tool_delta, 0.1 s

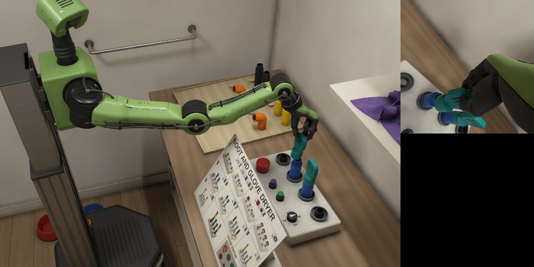R 326 933 1016, -2 95 -31, 93 12 34, 8, tips 14 34 124, 24 57 125, 5 57 126, -10 43 56. Base. Camera 1187, -1 67 75, 100 2 0

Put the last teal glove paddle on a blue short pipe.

R503503505499499500492t504523491i498489495m500487493r500500500
